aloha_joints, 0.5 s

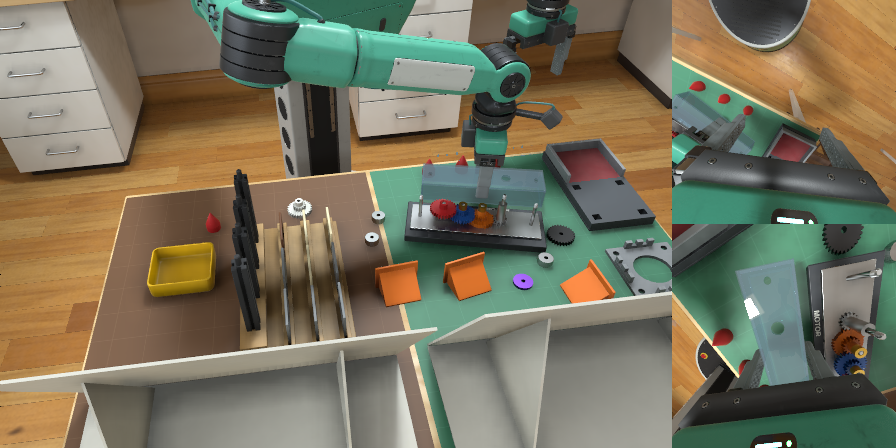R joints 98 9 -107 92 -83 74 25, 551 52 39, 0 0 -100, 82 -57 0, 57. L joints 91 54 -80 126 97 -98 73, 451 218 153, 0 0 -100, 0 100 0, 110. Torso joints 521. Camera 1158 -494 673, -67 29 -68, 43 90 -5
[1.591, 0.940, -1.403, 2.207, 1.689, -1.711, 1.277, 1.00, 1.704, 0.165, -1.866, 1.598, -1.447, 1.295, 0.434, 0.52, 0.521]

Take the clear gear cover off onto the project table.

[1.591, 0.941, -1.403, 2.207, 1.689, -1.711, 1.276, 1.00, 1.694, 0.163, -1.872, 1.596, -1.456, 1.286, 0.437, 0.43, 0.521]
